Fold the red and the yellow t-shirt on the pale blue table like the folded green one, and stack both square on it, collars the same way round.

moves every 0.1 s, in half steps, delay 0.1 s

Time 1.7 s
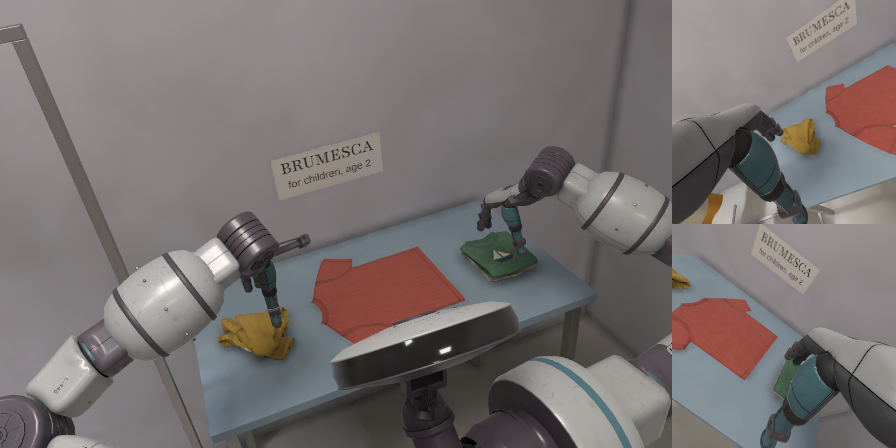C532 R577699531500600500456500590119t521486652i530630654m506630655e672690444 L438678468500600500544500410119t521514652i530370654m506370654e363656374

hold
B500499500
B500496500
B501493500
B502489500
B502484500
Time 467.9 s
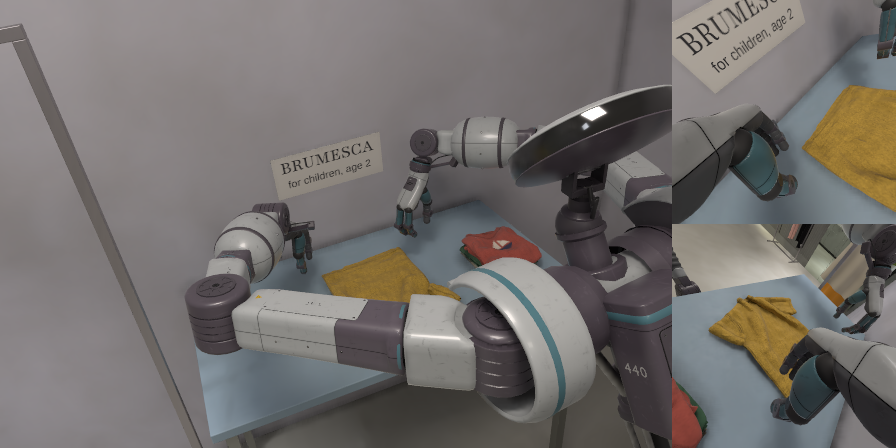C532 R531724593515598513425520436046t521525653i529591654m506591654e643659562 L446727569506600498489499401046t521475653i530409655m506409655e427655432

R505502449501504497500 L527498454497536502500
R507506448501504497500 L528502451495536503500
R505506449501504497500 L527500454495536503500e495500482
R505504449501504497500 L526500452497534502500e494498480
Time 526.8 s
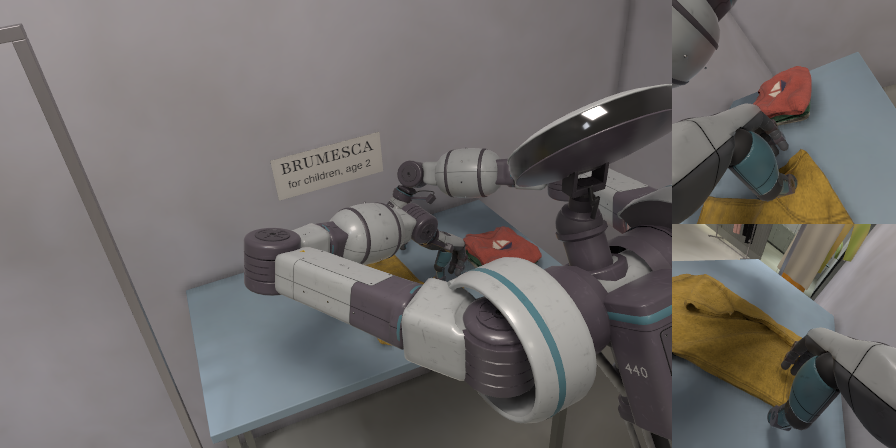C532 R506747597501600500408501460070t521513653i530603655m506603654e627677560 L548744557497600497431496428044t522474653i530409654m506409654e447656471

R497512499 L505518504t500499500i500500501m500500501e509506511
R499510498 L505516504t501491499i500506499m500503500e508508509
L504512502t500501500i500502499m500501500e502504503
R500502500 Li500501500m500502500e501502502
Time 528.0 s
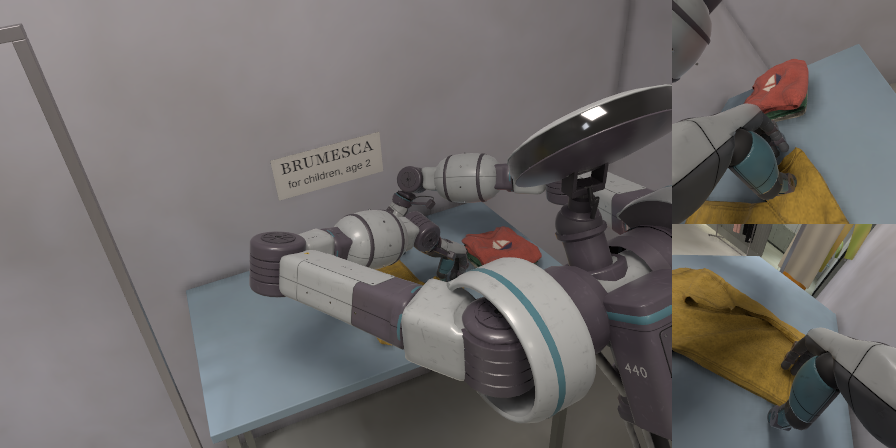C532 R506751597501600500408501460070t521513653i530603655m506603654e626679559 L549750557497600497431496428040t521473653i530412655m506412655e448659472

R500508500 L500512500
L500508500
hold
Li500499500
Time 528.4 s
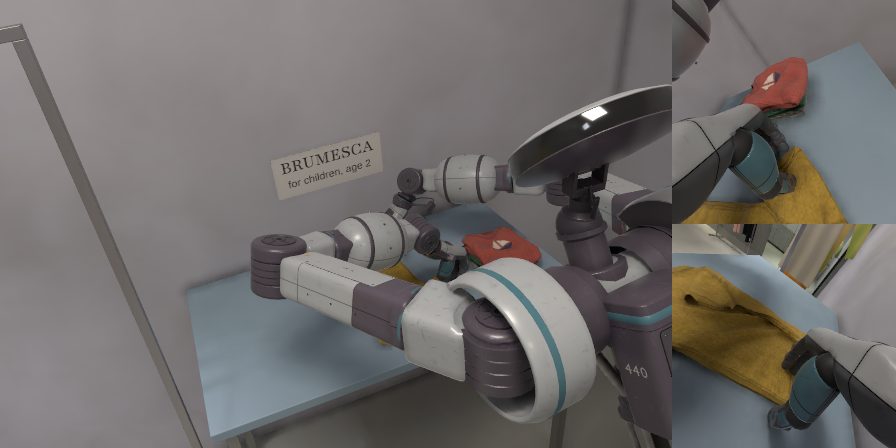C532 R506752597500600501408501460070t521513653i530603655m506603654e626679559 L550751558497600498431497428040t521473653i530413655m506412655e448660472

L499506498498500501500
hold
Li501498500
Lt500498500i500501500m500502500
L499506498t500494500i500504500m500505500
L498506497m500505500
L495506496t500495500i500504500m500505500
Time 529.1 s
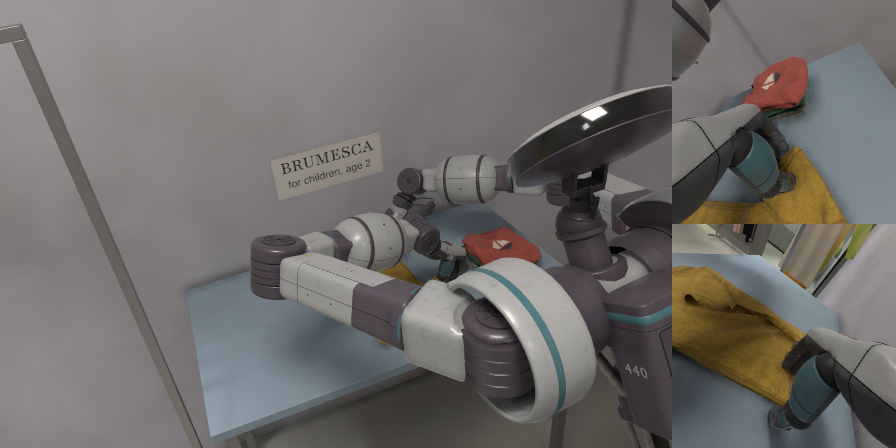C532 R506752597500600500408501460070t521513653i530603655m506603654e626679559 L550751558497600498431497428033t521468653i530413655m506416655e448660472

L494506494t500496500i500505500m500505500
L494506494t500496500i500505500m500505500
L494506494t500496500i500505500m500505500
L494506494t500496500i500506500m500505500
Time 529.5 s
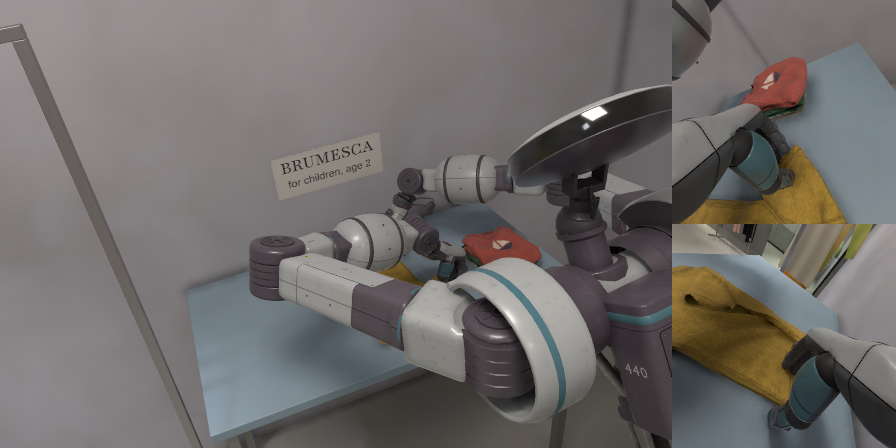C532 R506752597500600500408501460070t521513653i530603655m506603654e626679559 L549751557497600498431497428024t521464653i530417655m506422655e448660471

L494506494t500496500i500506500m500505500
L494506494t500496500i500506500m500505500
Rm501500500 L494508494t500495500i500507500m500505500
L494508494t500495500i500507500m500505500
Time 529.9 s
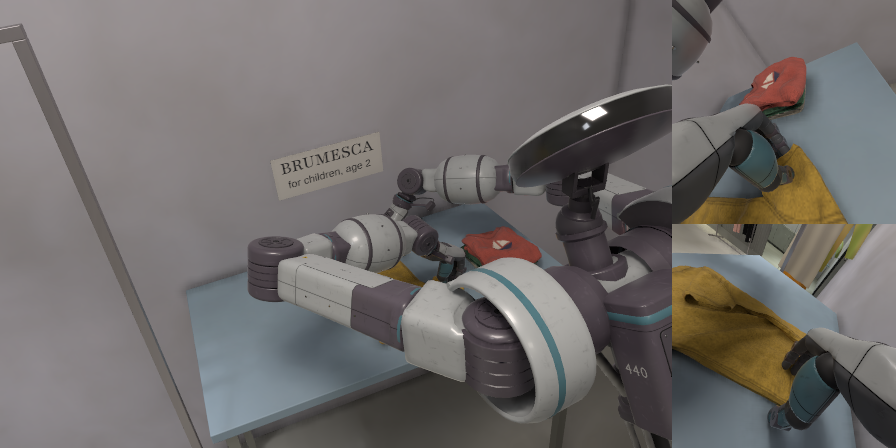C532 R506752597500600500408501460070t521513653i530603655m506603654e626679559 L548751556497600498431497428014t521459653i530422655m506428655e447660470

L494508494t500495500i500508499m500506500
L494508494t500495500i500508499m500506500
Rm499500500 L494508494t500495500i500508499m500506500
L495506496t500495500m500506500
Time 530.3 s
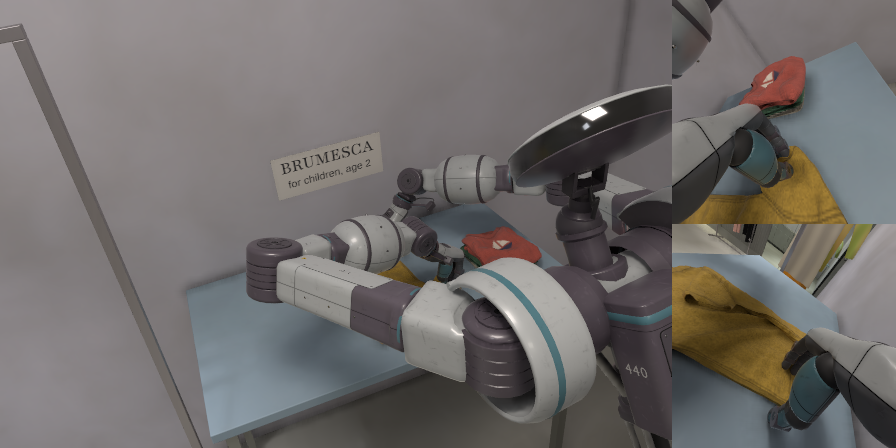C532 R506752597500600500408501460070t521512653i530603655m506603654e626679559 L547751555497600498431496428001t522454654i530430655m506435655e446660469

L495506496t500495500i500506500
Lt500494499i500506499m500504499
Lt500498499i500508499
Lt500490497i500508497m500504498
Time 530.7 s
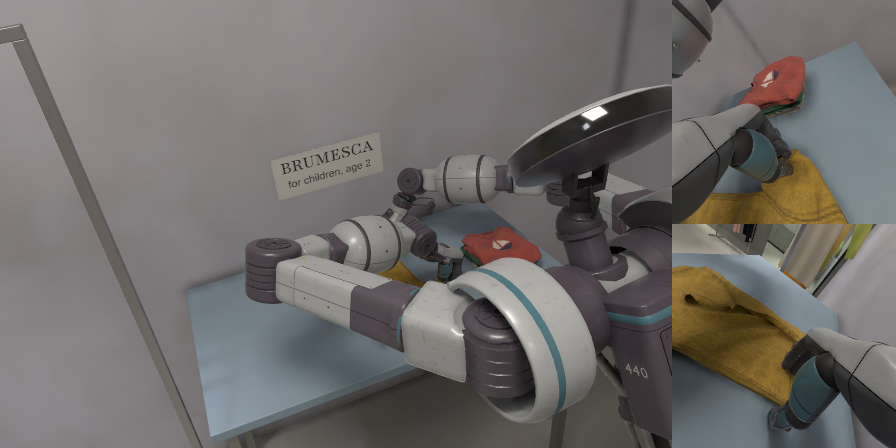C532 R506752597500600501408501460070t521512653i530603655m506603654e626679559 L547751555497600498431496428000t522453654i530432656m506438655e446660469

Lt501477492i499515494m501508496
Lt503465486i499522490m501511494
Lt504461484i499523489m501512494
hold
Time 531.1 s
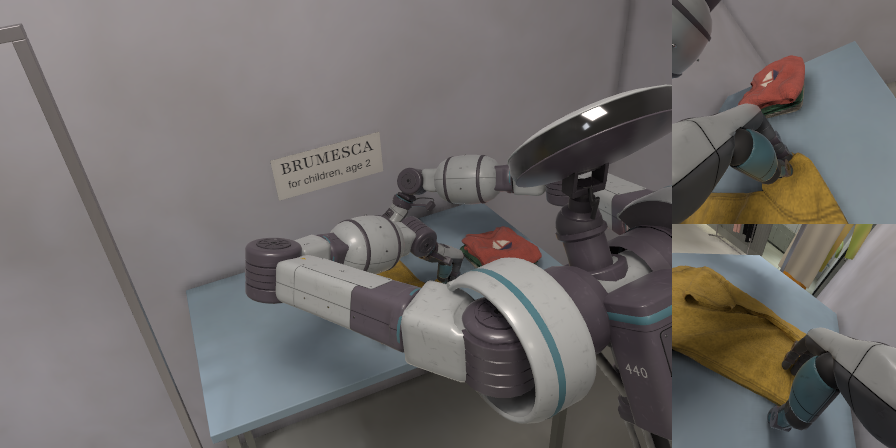C532 R506752597500600501408501460070t521512653i530603655m506603654e626679559 L547751555497600497431496428000t520453654i526434656m506440655e446660469

L497506499i502524489m501511494
hold
Lt504464484
hold
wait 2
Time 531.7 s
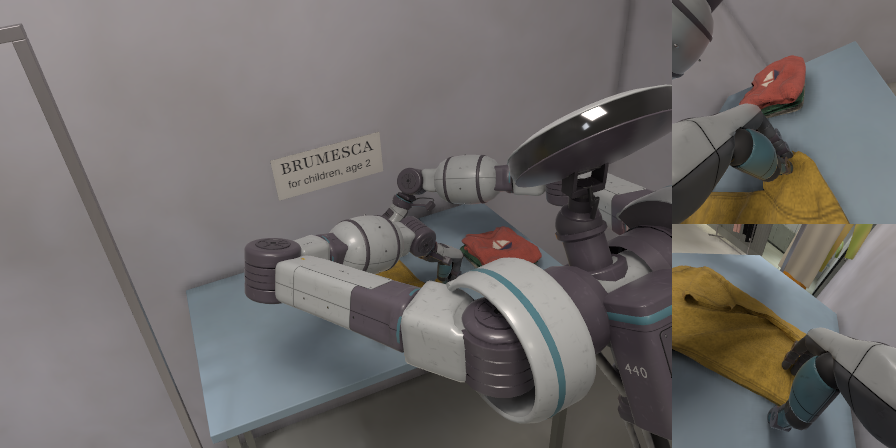C532 R506752597500600501408501460070t521512653i530603655m506603654e626679559 L546751555497600498431496428000t523450654i530431656m506441654e446660469

hold
L501502497
L498496497
L495484496500504500500e494480494
L490472495500506500500
R500502500 L484466494500506500500
L480468491498506501500
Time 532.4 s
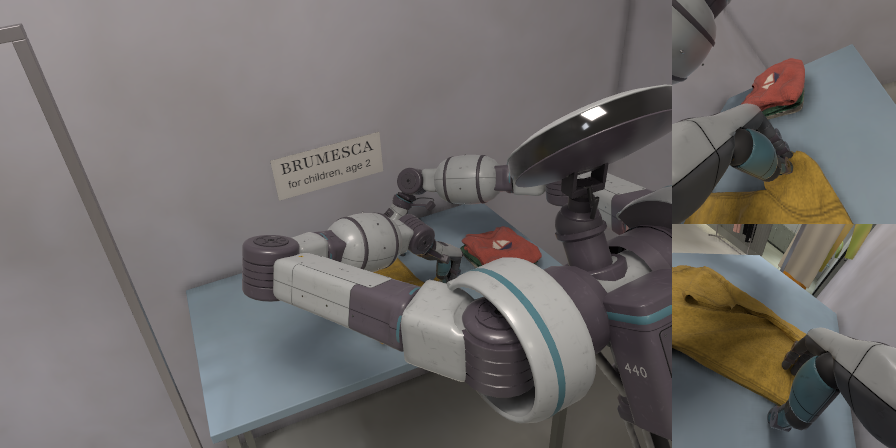C532 R506752597500600500408501460070t521512653i530603655m506603654e626679559 L545747554497600498429496430000t523450654i530431656m506441654e444656467

L477468491500508500500
L474470489499512498500
L469474485497512499500
L466476484498512501500
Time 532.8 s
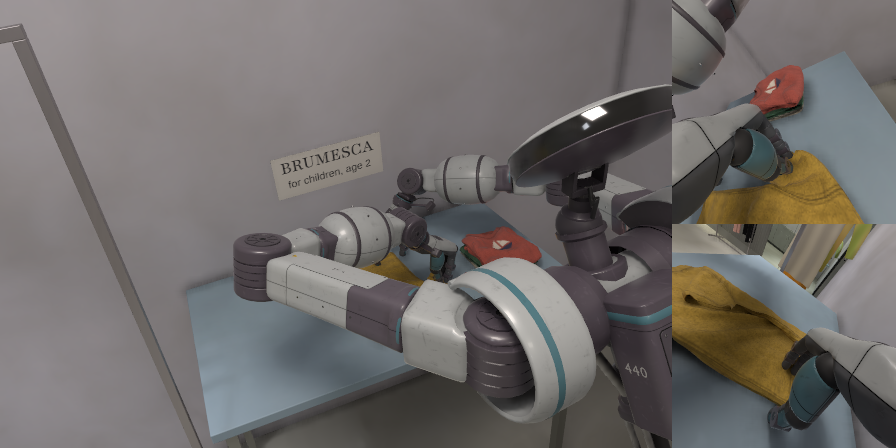C532 R506752597500600500408500460070t521512653i530603655m506603654e626679559 L540741552497600498425496434000t523450654i530431656m507441654e441653462

Rm501500500 L464480485500514500500
L464484485500514500500e484496472
L463486483499514498500e483494470
L463484483498514501500e484496472
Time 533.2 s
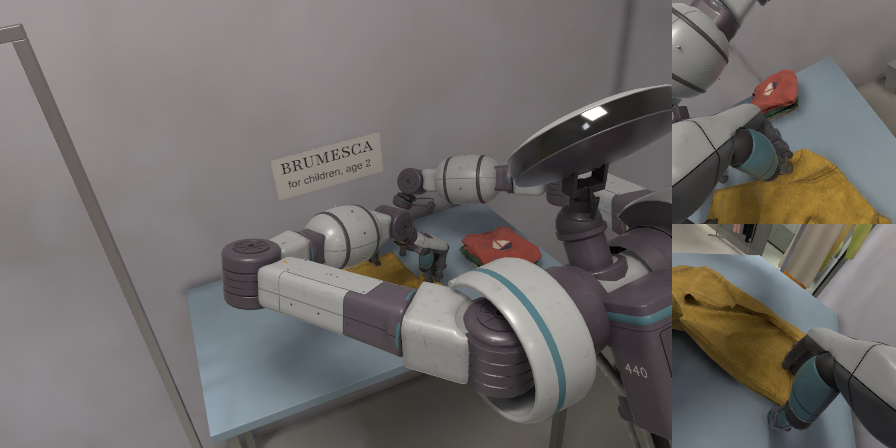C532 R506752597500600500408500460070t521512653i530603655m506603654e626679559 L533737548496600498419496442000t523450654i530431656m507441654e437651456

L462488482498514501500e483506470
Rm499500500 L463490483500514500500e483506470
L460496483499514498500e486510471
L461498484497516499500e487510473
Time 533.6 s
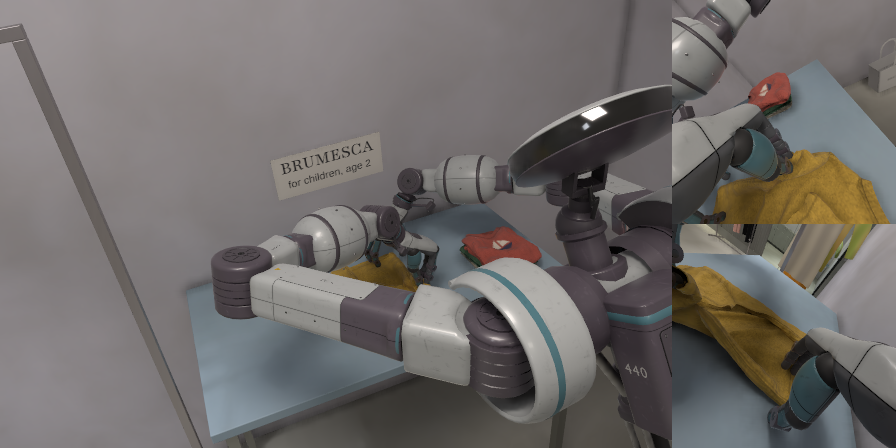C532 R506752597500600500408500460070t521512653i530603655m506603654e626680559 L525735545496600499413496450000t523450654i530431656m507441654e434653449

Rm500501501 L460498483498516501500e488506474
L462506482498514501500e487512473
L460500483500514500500e489508476
L460500483500516500500
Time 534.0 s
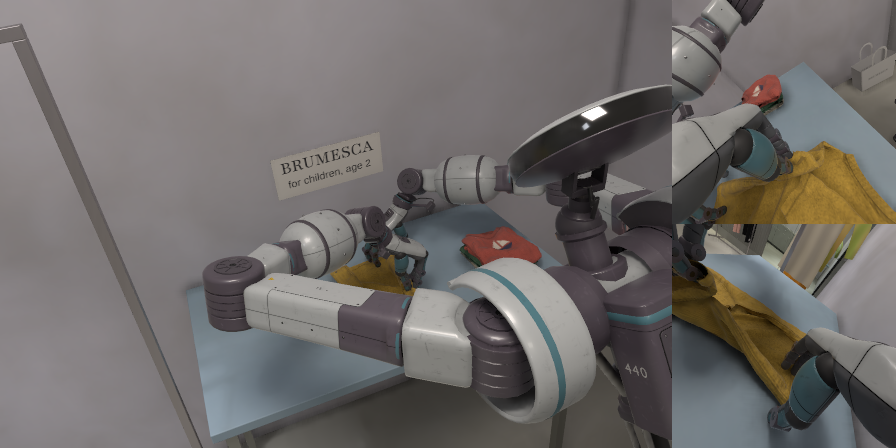C532 R506752597500600500408500460071t521512653i530603655m506603655e626679559 L517734541496600499409496460000t523450654i530431656m507441654e431655444

L462504482498516501500
L460508483498514501500
L461512484497514499500
Rm500500499 L463518483499514498500
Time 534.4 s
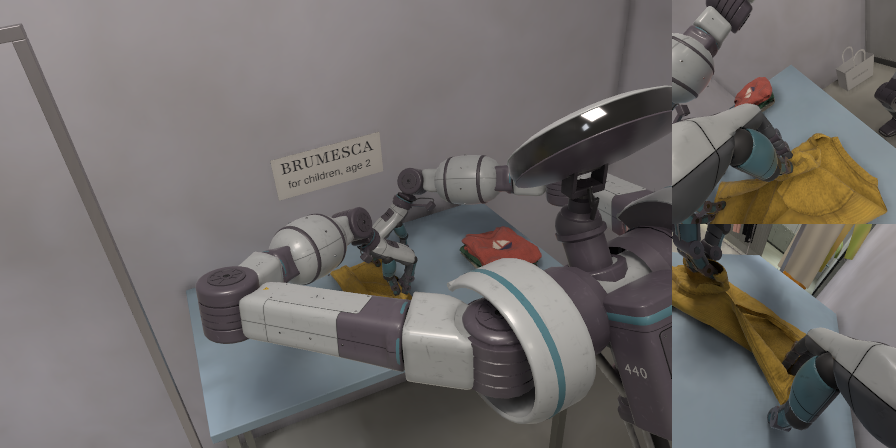C532 R506752597500600500408500460070t521512653i530603655m506603655e627679559 L509735538496600499405496470000t523450654i530431656m507442654e429657439

L469524485500512500500e496510486
L472528487498510501500i498528488
L482530490498508501500
Rm500500501 L486530493498506501500
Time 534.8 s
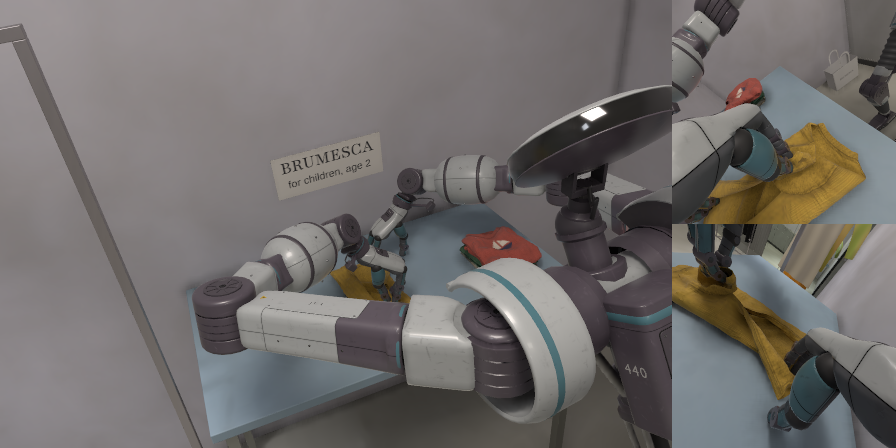C532 R506752597500600500408500460070t521512653i530603655m506603654e626679559 L503740534496600499403496478000t523450654i531431657m507442654e429660437

L491524497
Ri501499500 L493518497500502500500
hold
hold
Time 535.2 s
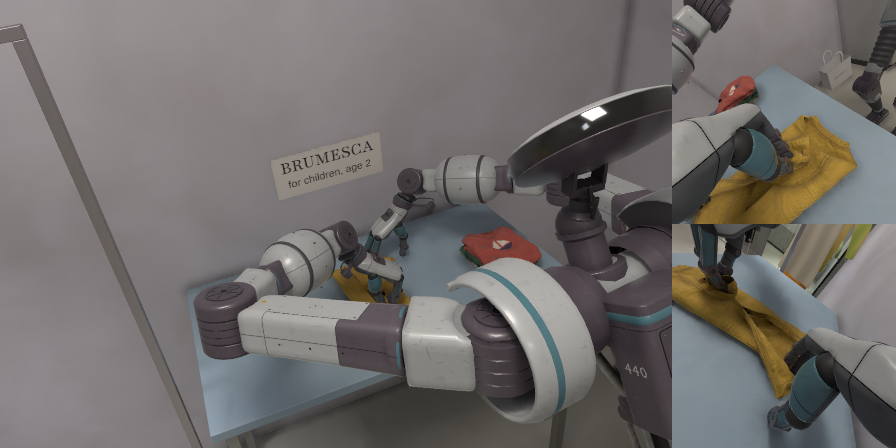C532 R506752597500600500408500460070t521512653i530603655m506603655e626679559 L501745534496600499402496480000t523450654i531431657m507442654e429662436

hold
Rm500501500
hold
Ri499500500
Rm501501500
hold
L501496502
L505492504
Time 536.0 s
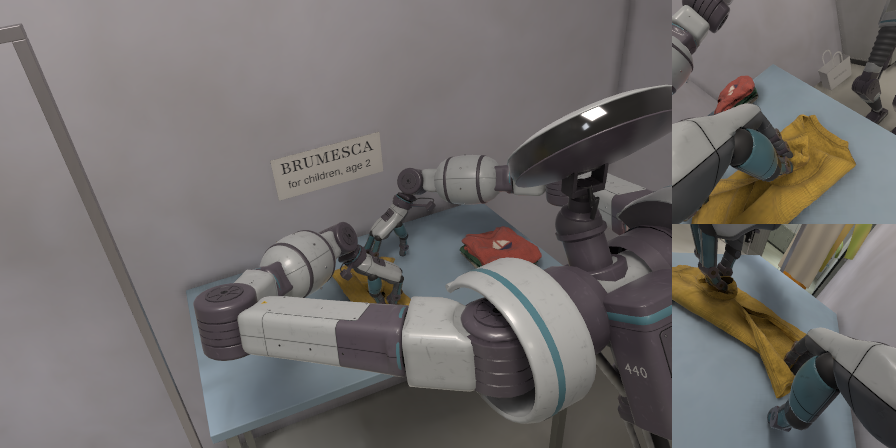C532 R506752597500600500408500460070t521512653i530603655m506604654e626679559 L501745534496600499402496480000t523450654i531431657m507442654e429662436

L510488505
L513486506
Rm499500500 L518488510e504488514
L524492511
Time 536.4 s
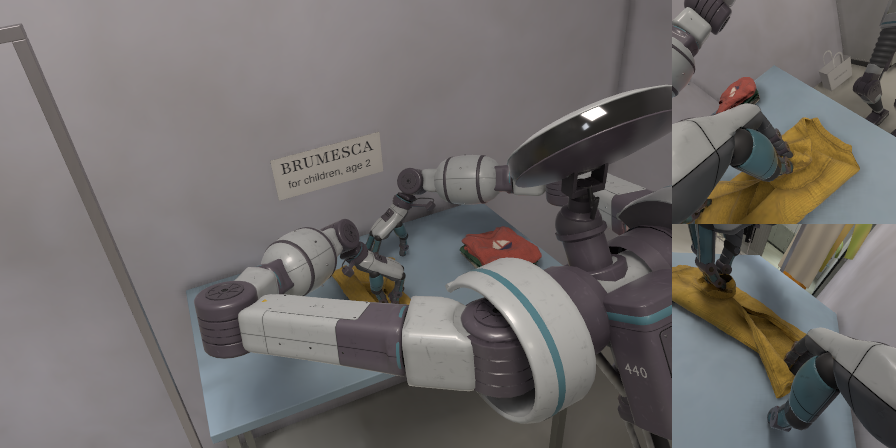C532 R506752597500600500408500460070t521512653i530603655m506604654e626679559 L503742535496600499402496480000t523450654i531431657m507442654e429661438

L526498511
L525502513
L518508510
L508512505
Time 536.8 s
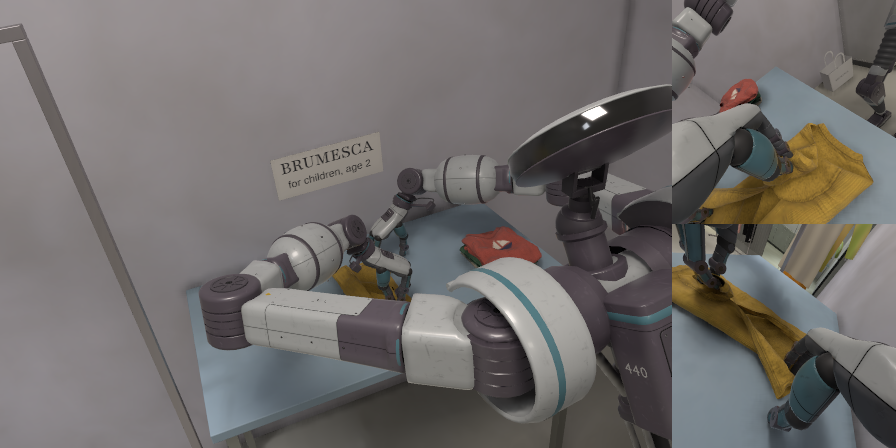C532 R506752597500600500408500460070t521512653i530603655m506604654e626679559 L509742537496600499402496480000t523450654i531431657m507442654e431661442

Ri500501500 L500514500
R500500500500500500500 L499512498
L500508500
L500504500
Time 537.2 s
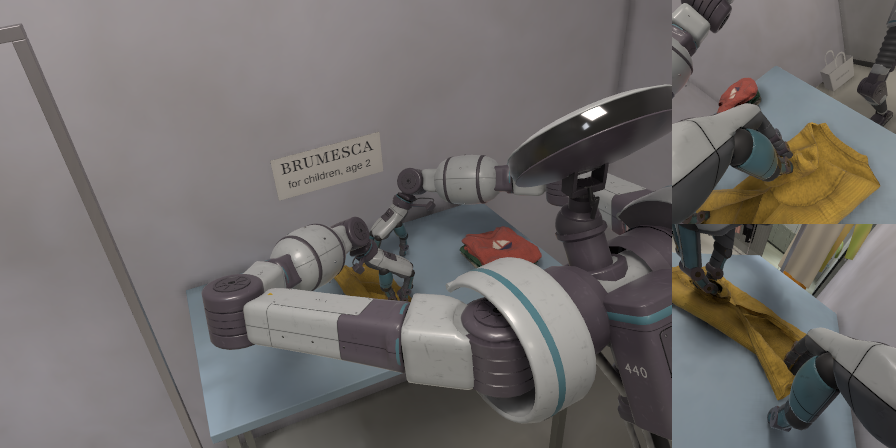C532 R506752597500600500408500460071t521512653i530603655m506604654e626679559 L509744537496600499402496480000t523450654i531431657m507442654e431662442

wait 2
Rm500500501
Ri500499500
hold
Rt500501500m500498500
R500500500499502503500t500505500i500496500m500495499 L503504501
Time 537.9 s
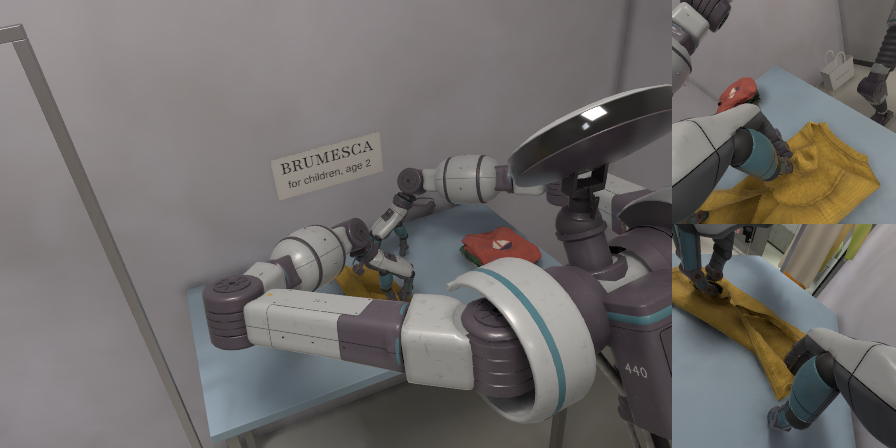C532 R506752597500600500408500460070t521512653i530603655m506603655e626679559 L509744537496600499402496480000t523450654i531431657m507442654e431662442

R501498497499506506500t500508500i500493500m500492499 L503506501
R502498496497508507500t500511500i500490500m500490500 L506508501
R502496496495510508500t500511500i500489500m500489500 L506508501
R501496497495510508500t500509500i500495500m500495500 L506508501
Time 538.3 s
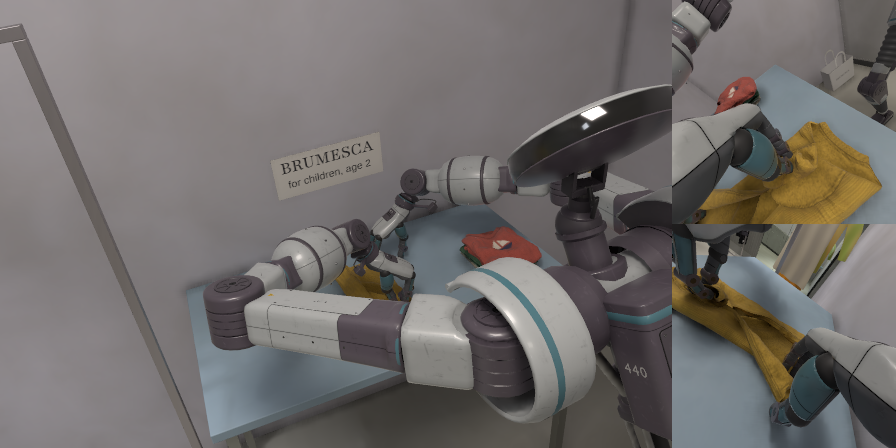C532 R506751596496600499407496465049t521523653i530593655m506592655e630681559 L510746537496600499402496480000t523450654i531431657m507442654e431663443

R501494497498508508500t500502500i500495500m500495500 L504508500
R501496497499506506500t500502500i500497500
Rm500498500
Rt501516497i500490498m500495498 L501500502
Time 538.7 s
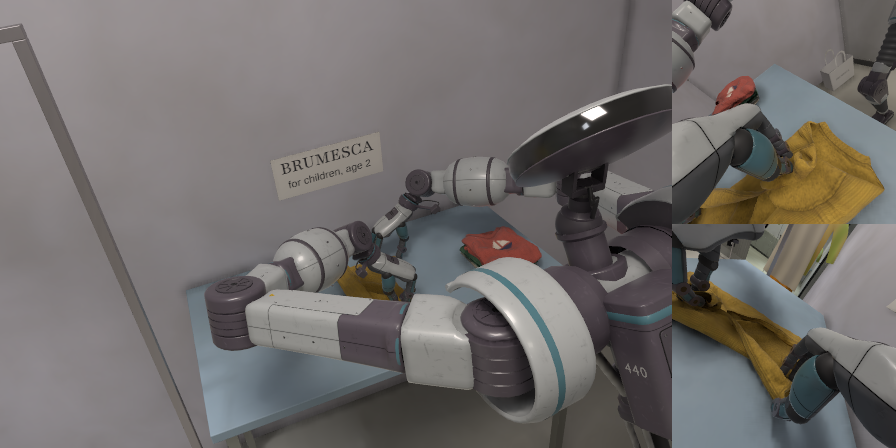C532 R506751595492600498405492469040t522527653i529588655m506588655e634682559 L511747537496600499402496480000t523450654i531431657m507442654e432664443

Rt502527493i500483496m500491497
Rt502522494
Rt500508498i500494499m500495500
Rt499494502i500502501
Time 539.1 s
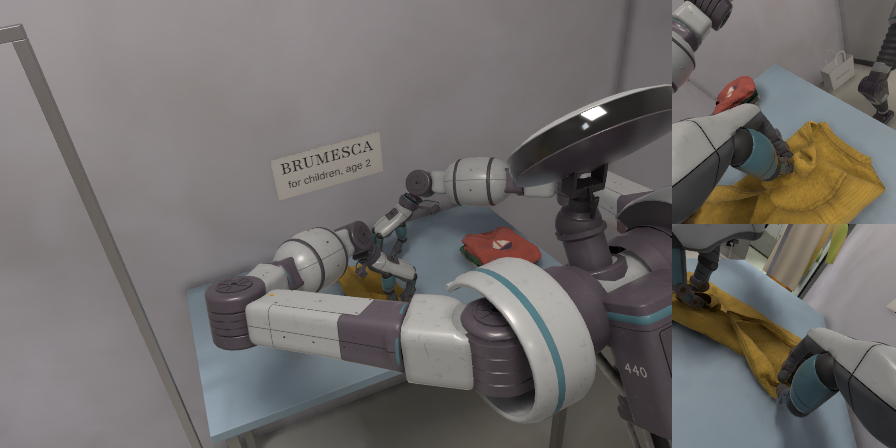C532 R506751595492600498405492469005t523550648i529572651m506579652e634682559 L511747537496600499402496480000t523450654i531431657m507442654e432664443

Rt499490504i500505502m500500502
Rt499491503i500504502
R503500501499504503500m500500501e510496501 L503500501
R504502500499506506500t499497501m500499500e519498500 L507500500
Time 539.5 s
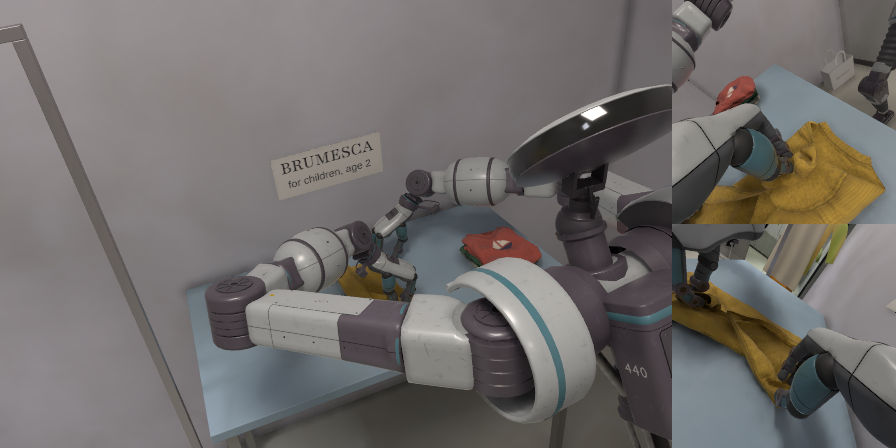C532 R506751595492600498405491470018t522540651i530578654m506579654e634681559 L511747537496600499402496480000t523450654i531431657m507442654e432664443

R510500501499508506500t500497501 L510500501
R509502499499508506500i500501500 L511502502
R507500500499508506500t500498501i500501501 L509500503
R507502500497508507500 L507500503e503494508
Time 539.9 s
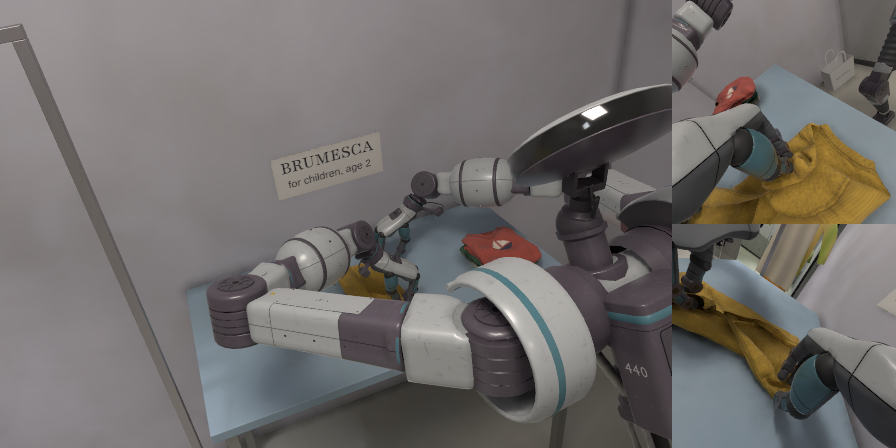C532 R508751595488599497404487475021t522537652i530578654m506579654e639682559 L513747538496600499402496480000t523450654i531431657m507442654e432664445

R507500500498508508500 L507500503
R507502500500508507500 L508500502
R508500502499508506500 L508500502
R507502500499506506500 L508500502
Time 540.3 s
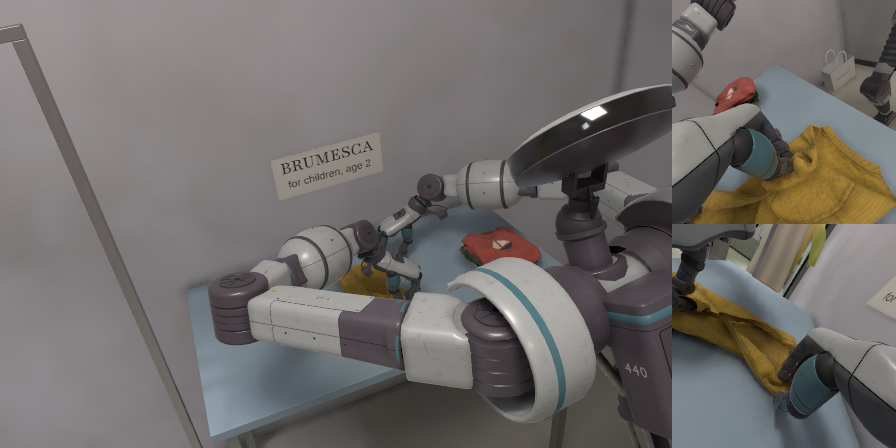C532 R509751596483598497403483481022t521536653i529579655m506579654e644684558 L514747538496600499402496480000t523450654i531431657m507442654e433663446

hold
R502502499t500498500i500503500m500503501
Rt500494501i500506500m500506501
Rt500492500i500508500m500508500
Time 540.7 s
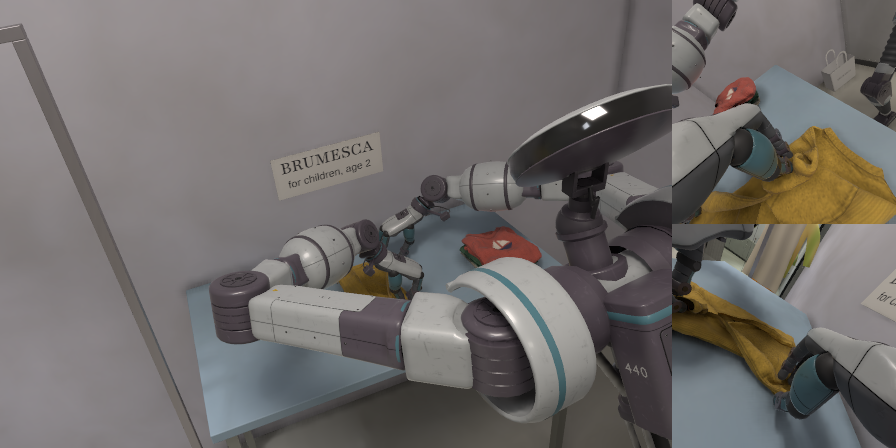C532 R509751596481598497403481482025t521535653i530581655m506581655e645684558 L515747538496600499402496480000t523450654i531431657m507442654e433663446

Rt500492500m500506500
Rt500492500
hold
R500502500499500498500
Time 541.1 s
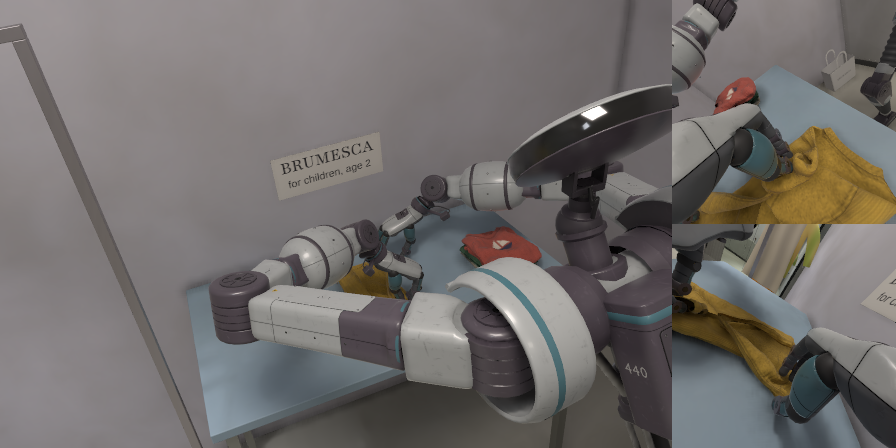C532 R509751595481598497403481482038t521529653i530587655m506587654e645684558 L515747538496600499402496480000t523450654i531431657m507442654e433663446

R501504497500500496500t500496501
R501506497501500490500
R502506496502500489500
R501506497502500489500
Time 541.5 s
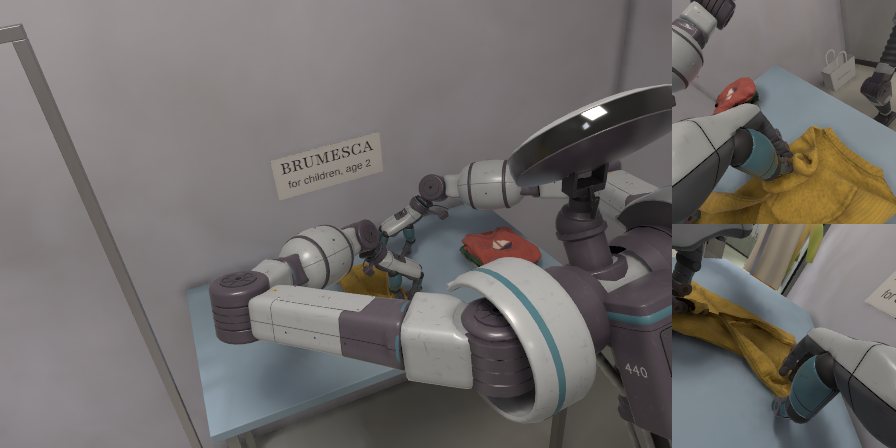C532 R510751595487599498403487482038t521528653i530587655m506587654e643682559 L515747538496600499402496480000t523450654i531431657m507442654e433663446

R502506499
R500506500501500497500
R503504501t501498500
hold
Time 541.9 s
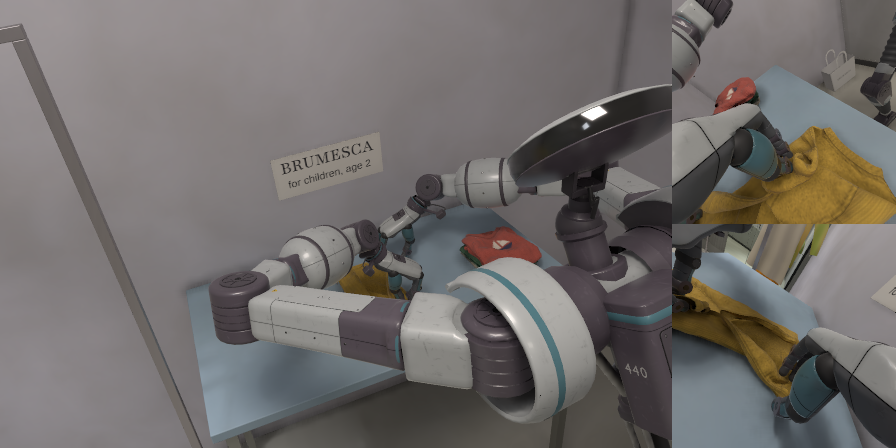C532 R510751595490599498402490482039t521528653i530587655m506587654e642680559 L515747538496600499402496480000t523450654i531431657m507442654e433663446

hold
hold
R499504498499500503500t501500501i500497500m500498500
R497504499t500504500i500494500m500495500
R497504499499500506500
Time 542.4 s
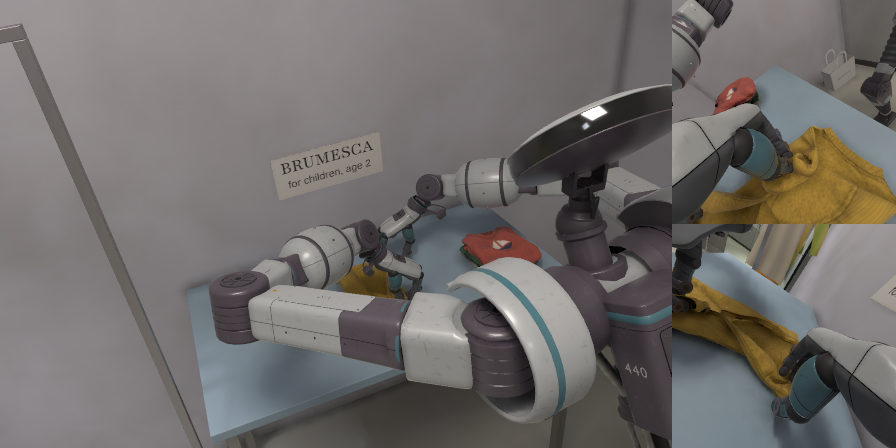C532 R510751595489599498402489482036t521528653i530585655m506585654e643681559 L515747538496600499402496480000t523450654i531431657m507442654e433663446

R497506499499500506500t500506500i500494500m500495500
R497506499499500506500t500505500i500494500m500495500
R494506499499500506500i500494500m500495500
R494506499500500507500t500505500i500494500m500495500
